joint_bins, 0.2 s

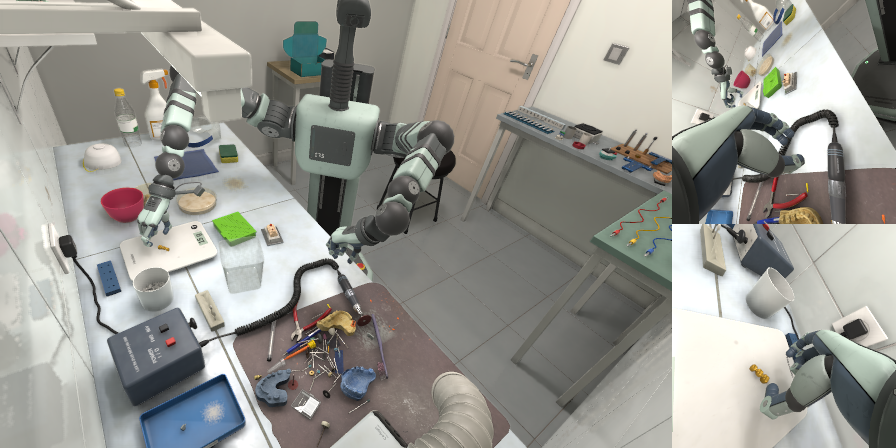R joints 147 49 12 103 25 7 -40, 560 -383 49, 11 -1 -99, 99 -11 11, 29, tips 13 12 92, 13 70 94, 6 36 62, -8 33 55. L joints 123 18 37 63 12 -75 -110, 554 112 115, 0 0 -100, 35 94 0, 24, tips 12 -21 105, 20 -58 105, 5 -58 105, -8 -34 55. Torso joints 575. Base. Camera 1197 128 728, -78 -6 -62, -16 98 11

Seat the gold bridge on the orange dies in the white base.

126 128 128 128 127 129 128 57 128 130 128 129 123 128 128 128 128 128 128 128 128 128 128 128 128 128 128 76 128 128 128 128 128 128 128 128 128 128 128 128 128 128 128 128
